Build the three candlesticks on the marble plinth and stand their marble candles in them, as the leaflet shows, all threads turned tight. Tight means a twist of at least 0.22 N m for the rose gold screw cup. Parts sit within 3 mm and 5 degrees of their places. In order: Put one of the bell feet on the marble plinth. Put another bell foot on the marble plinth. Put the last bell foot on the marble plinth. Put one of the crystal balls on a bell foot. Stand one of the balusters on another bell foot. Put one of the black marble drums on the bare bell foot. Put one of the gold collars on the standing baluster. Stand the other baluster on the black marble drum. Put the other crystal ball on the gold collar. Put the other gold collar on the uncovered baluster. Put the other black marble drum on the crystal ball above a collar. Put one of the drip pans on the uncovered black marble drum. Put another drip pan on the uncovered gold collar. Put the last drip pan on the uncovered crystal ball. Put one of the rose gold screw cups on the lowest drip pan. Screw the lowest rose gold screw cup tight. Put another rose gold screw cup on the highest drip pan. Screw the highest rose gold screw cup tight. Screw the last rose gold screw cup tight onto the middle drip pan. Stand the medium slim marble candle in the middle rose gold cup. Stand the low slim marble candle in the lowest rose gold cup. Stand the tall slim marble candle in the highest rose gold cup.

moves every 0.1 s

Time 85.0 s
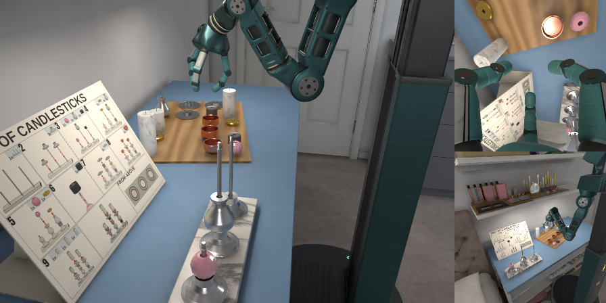C526 R482575506476597494563511424059t500462652i532519652m467519653e550571500

R497511549501520498500
R497510549501520498500
R497510548501520498500
R498510547501520498500
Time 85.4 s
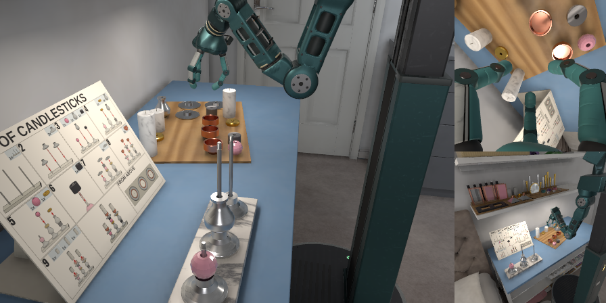C526 R481579527478598501539510409059t500462652i532519652m467519653e548570505

R499511545500519498500
R501511544500519498500
R502512543500519498500
R503513543500520498500
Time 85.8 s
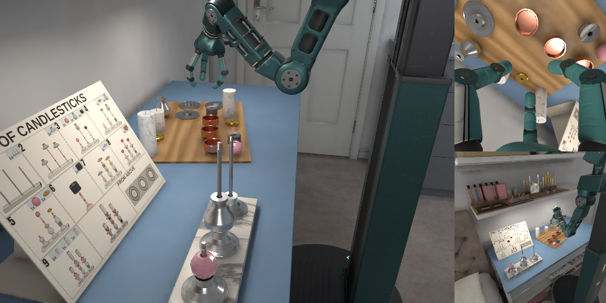C526 R481584546483598506513508401059t500462652i532519652m467519653e544569510

R503514541500520498500
R504516540500519498500
R505518540499519498500
R505520540499520498500
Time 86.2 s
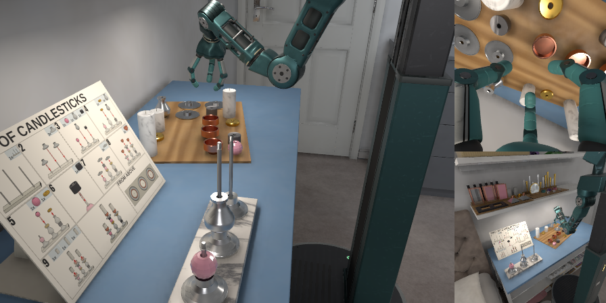C526 R483591563488599508485507401059t500462652i532519652m467519653e540567516

R506523539499520498500
R506529537499518498500
R506536534499517499500
R505537526499514499500
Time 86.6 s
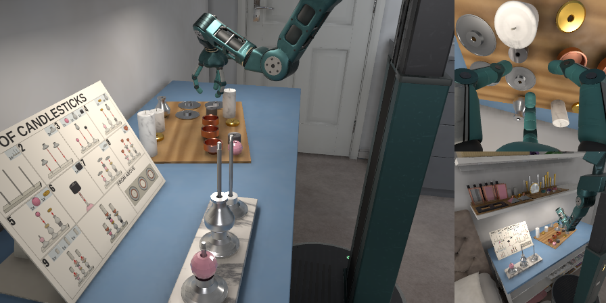C526 R486603579493599509459505409059t500462652i532519652m467519653e536563524

R503532515500508500500
R501521506
R501510500
hold
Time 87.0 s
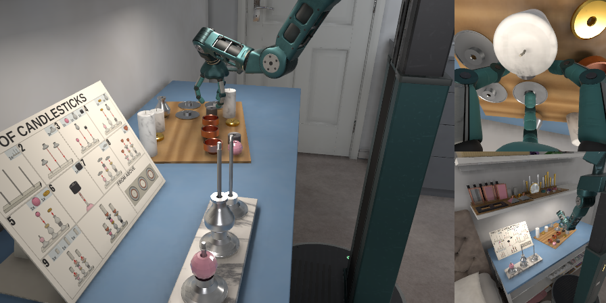C526 R487613583494599509452505412059t500462652i532519652m467519653e536563525

hold
R500500500
R499505501500500499500
R499511501t500502500i499499500m502499500
